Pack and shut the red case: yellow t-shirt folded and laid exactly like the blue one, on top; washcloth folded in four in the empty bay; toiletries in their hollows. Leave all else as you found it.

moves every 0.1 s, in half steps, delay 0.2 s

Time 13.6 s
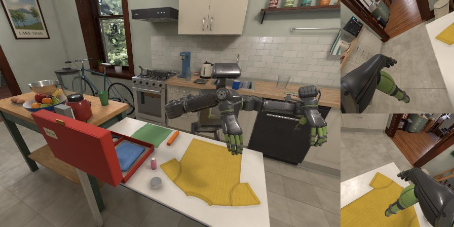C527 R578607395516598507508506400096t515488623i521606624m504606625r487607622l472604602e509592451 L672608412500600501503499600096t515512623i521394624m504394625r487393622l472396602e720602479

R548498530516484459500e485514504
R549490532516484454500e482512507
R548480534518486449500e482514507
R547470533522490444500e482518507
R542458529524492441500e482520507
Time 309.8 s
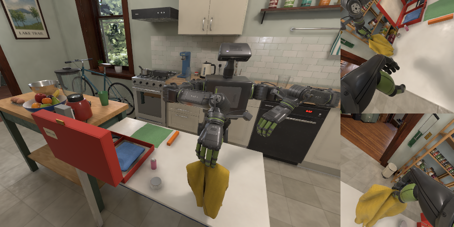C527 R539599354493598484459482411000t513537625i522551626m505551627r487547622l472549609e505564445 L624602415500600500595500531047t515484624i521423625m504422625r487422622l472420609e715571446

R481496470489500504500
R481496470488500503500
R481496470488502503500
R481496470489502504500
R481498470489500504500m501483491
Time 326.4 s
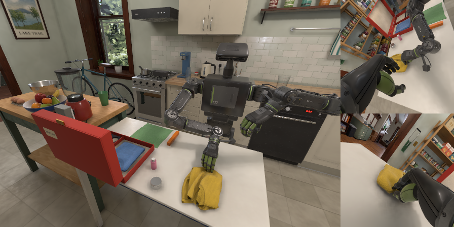C527 R559659404481586453464450422000t512537625i522551626m503551627r487547622l472549609e506611467 L603602412500600500600500510047t515484624i521423625m504422625r487422622l472420609e699571424

R511500496501496498500 B500500491
R507500499 B500500494
hold
hold
hold
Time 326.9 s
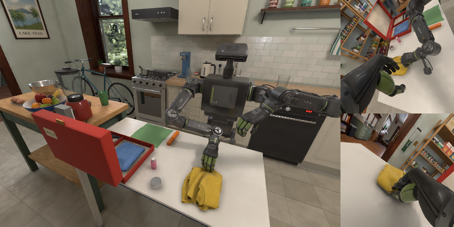C527 R559659405481587454463450421000t512537625i522551626m503551627r487547622l472549609e506612469 L599602413500600500600500505047t515484624i521423625m504422625r487422622l472420609e695571420

R508498512
R515498520503500499500
R520498524
R520498524503500499500
R520498524503500497500
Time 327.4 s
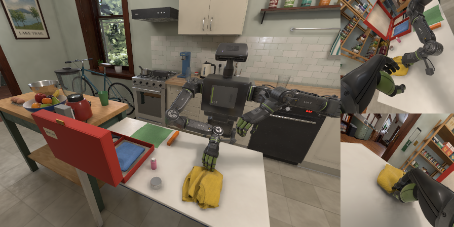C527 R561659407482587455463451421000t512537625i522551626m503551627r487547622l472549609e507613469 L599602413500600500600500505047t515484624i521423625m504422625r487422622l472420609e695571420

R518498523503500497500
R520498524503500499500e513504495
R520498524503500499500e514502493
R520498524503500497500
R516498522
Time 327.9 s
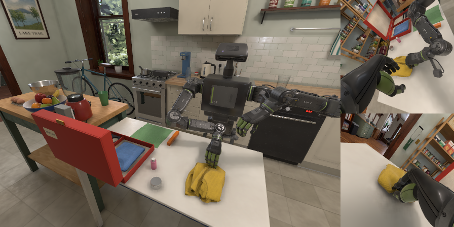C527 R567659413483589457463454420000t512537625i522551626m503551627r487547622l472549609e510615469 L599602413500600500600500505047t515484624i521423625m504422625r487422622l472420609e695571420

R511498516
R504498506502500501500
hold
hold
hold
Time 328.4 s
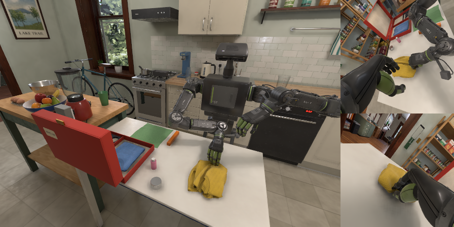C527 R571659417484590459462456419000t512537625i522551626m503551627r487547622l472549609e512616468 L599602413500600500600500505047t515484624i521423625m504422625r487422622l472420609e695571420

hold
R497498503
hold
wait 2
R498498499
R496500494
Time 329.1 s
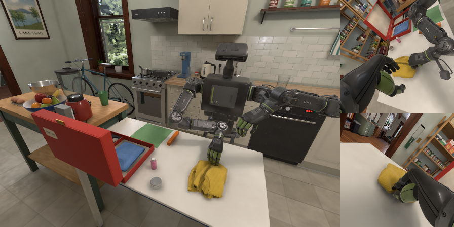C527 R570659417484590459462456418000t512537625i522551626m503551627r487547622l472549609e512616468 L599602413500600500600500505047t515484624i521423625m504422625r487422622l472420609e695571420

R495500491499500502500
R495500491501500503500
R495500491
R494500493501502503500
hold
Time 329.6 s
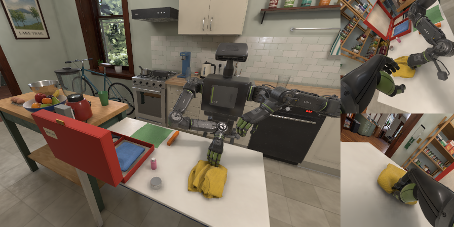C527 R569659414483590460463456418000t512537625i522551626m503551627r487547622l472549609e512616468 L599602413500600500600500505047t515484624i521423625m504422625r487422622l472420609e695571420

hold
R499498502
hold
Rt509547473i496473485m503484490r500501500
R499498502503500497500t507533485i498485493m502494495r499508501l498507502
R499498502506500496500t504502498i499509500m501514499r499520502l497519503
R500498504508500497500t503480500i500527501m501524499r499528500l499526501
R501496507509500495500t503473500i501526499m500521499r501520499l502524499
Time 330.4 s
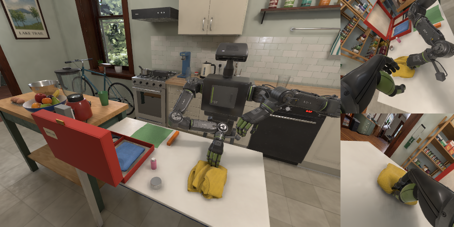C527 R569660414482590461462457418000t512538625i521551626m503551627r487549622l471550609e512616468 L599602413500600500600500505047t515484624i521423625m504422625r487422622l472420609e695571420

R501494507509500495500t501475500i500521498m500517499r502509498
R501496507508498497500t500490499i500507498m500508499r501507499l502507498e497492497
R501498507508500497500t500495500i500502500
R501498507506500496500t500497500i500499501
R501496507507500494500
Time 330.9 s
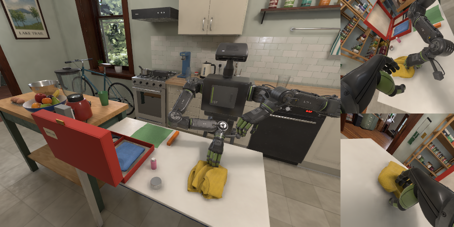C527 R569659415485594469461465415049t515515624i521580625m504579625r488576622l472580610e511615468 L599602413500600500600500505047t515484624i521423625m504422625r487422622l472420609e695571420

R499496506509500495500t500501500
R501496507508500497500
R501498507508500497500
hold
hold
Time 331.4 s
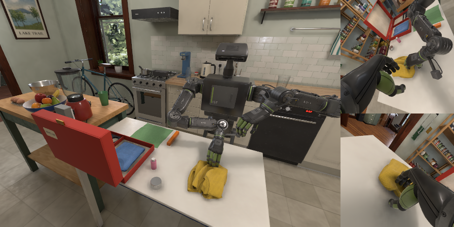C527 R570659416489596476460473412051t515513624i521579626m504580625r488580622l472582609e511615468 L599602413500600500600500505047t515484624i521423625m504422625r487422622l472420609e695571420

R499478502503500497500 L501502494500502500500t500502500i500498500m500498500r500498500l500498500
R500458504506500496500 L502508486500506500500
R500450504509500495500e494474489 L503510484500506500500r500498500
R498454504509498495500 L503510484500506500500
R488466497505486498500 L498514480499508502500
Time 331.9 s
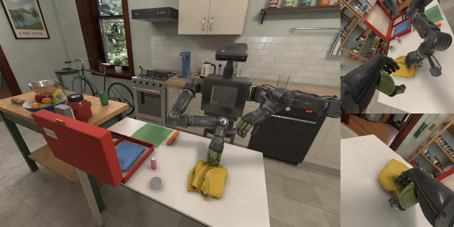C527 R570655417491598480459478411050t515514624i521579626m504580625r488580622l472582609e510613468 L599603411500600500600500503049t515485624i521421625m504421625r487421622l472419609e695571420

R477478492503476499500 L491518476499508502500
R472482490503472499500 L487522475499510502500
R471484487503470499500 L485522474501510503500
R473486488503470499500 L487522475500508504500
R473484488503470499500 L489520475498508504500
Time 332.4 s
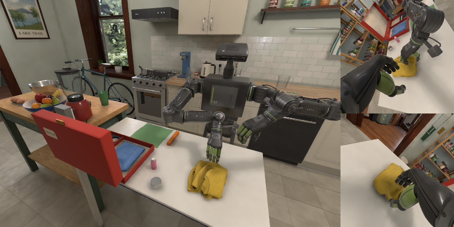C527 R567647415496599485472484405050t515514624i521579626m504580625r488580622l472582609e502606470 L598608404499600500600501496050t515486624i521421625m504420625r487420622l472419609e693574418

R473484488503470499500e458468527 L490520474499510502500
R473484488503472499500e462470527 L490520474501510503500
R473484488503472499500e466472527 L487520475501508503500
R473484488503470499500e469470526 L487520475501508503500
R472486490503470499500 L489522475501510503500
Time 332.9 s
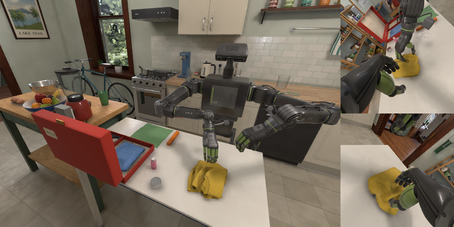C527 R560644411500599488499488401050t515514624i521579626m504580625r488580622l472582609e490599477 L595614397496600502599504487050t515486624i521421625m504420625r487420622l472419609e689578415

R473486488503470499500 L489522475498510504500
R474490484501470498500 L484524478498508504500
R473494482497468497500 L478526480500508504500
R471498481496466498500 L475528482501508503500
R474500480496466498500 L475528482501508503500
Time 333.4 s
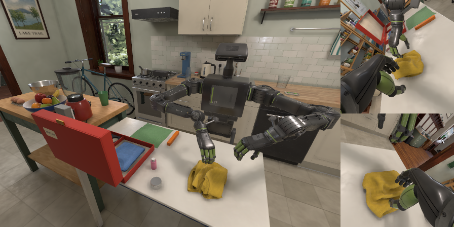C527 R553641407504600491527490404050t515514624i521579626m504580625r488580622l472582609e484592483 L591621389493600503597507479050t515486624i521421625m504420625r487420622l472419609e684582412

R474500480496466498500 L477528483500508504500
R474500480496466498500 L477526483500508504500e468510488
R474498480496466500500 L477526483498508504500
R474498480496466500500 L478526481498508504500
R474500480496466498500 L478528481500508504500
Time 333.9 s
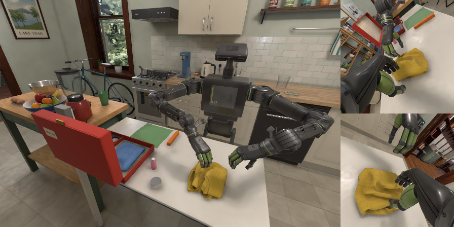C527 R546641401509599491556488418050t515514624i521579626m504580625r488580622l472582609e481589485 L585629384490599505595511471050t515486624i521421625m504420625r487420622l472419609e676586409

R474500480496466498500e516520483 L477528483500508504500
R476500481496466500500e521518477 L477528483500508504500
R476498481496466500500e525518472 L477528483501508503500
R476500481496464498500e530512465 L478528481501508503500
R478500481496466498500 L479526484500508504500
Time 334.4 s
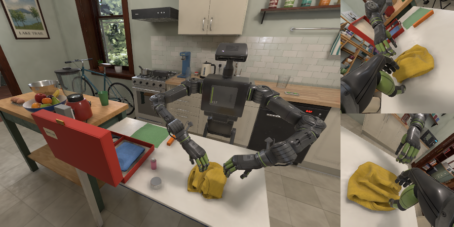C527 R539642395513599492578485440050t515514624i521579626m504580625r488580622l472582609e485593482 L578637378486599506592515464050t515486624i521421625m504420625r487420622l472419609e666591407

R486498487496480500500 L486514492
R496498498 L496502498
hold
R500496504500500500500
hold
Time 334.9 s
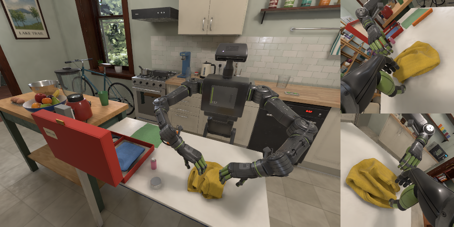C527 R534642391516598493589482459050t515514624i521579626m504580625r488580622l472582609e490595475 L574642374484598508590518459050t515486624i521421625m504420625r487420622l472419609e659594406

hold
hold
hold
R487496505498500499500 L481504505494502489500
R474494510497500497500 L462512507489502480500
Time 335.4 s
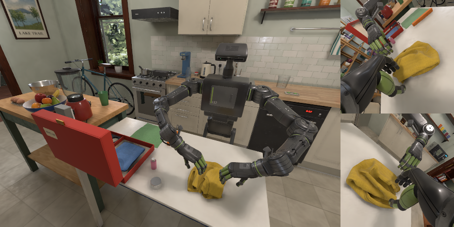C527 R534642391516598493589482459050t515514624i521579626m504580625r488580622l472582609e490595475 L574642374484598507590518459050t515486624i521421625m504420625r487420622l472419609e659594406

R467496512498500495500 L452516510488500477500
R467496512499500493500 L453518508489498475500
R469492511496500494500 L456516507489500475500
R474494510495500496500 L459518508490500478500
R486496507499500497500 L473522508492500488500
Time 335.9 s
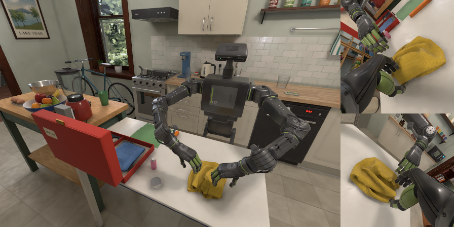C527 R528641393520598491589478459050t515514624i521579626m504580625r488580622l472582609e488596478 L565646375500600500591500458050t515486624i521421625m504420625r487420622l472419609e647592404

L487528505
R502496501500500500500 L498530504e486510503
L498530505500500500500
L498520504
L500516504
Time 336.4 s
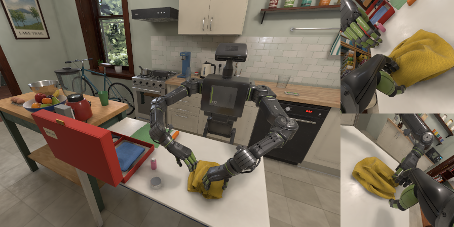C527 R524641394522597490588476460050t515514624i521579626m504580625r488580622l472582609e487597480 L559653376511599495590488459050t515486624i521421625m504420625r487420622l472419609e636592405

L501512503
L501512503
hold
hold
Li500498501
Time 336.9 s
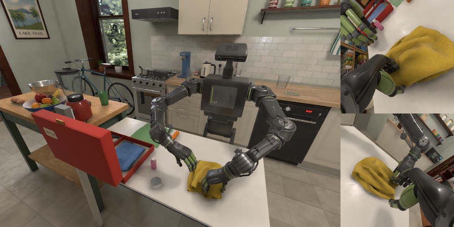C527 R524641394522597490588476460050t515514624i521579626m504580625r488580622l472582609e487597480 L558658376511599495590488459049t515486624i521422625m504421625r487420622l472419609e635594406

hold
L504504502i500497501
R504498502
hold
Li500496500
hold
hold
Li500496500
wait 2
Li500496500
